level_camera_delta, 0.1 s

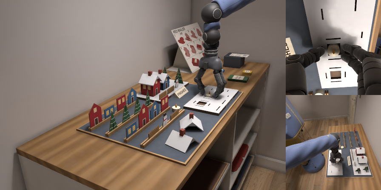R 299 469 1210, 1 100 0, 76 -1 -65, 45, tips 0 -35 177, 15 33 179, -15 32 178. Base. Camera 513, -1 37 93, 100 4 0

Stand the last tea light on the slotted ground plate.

R500496499500498500501t500500500i500500500m500500500 B500500500
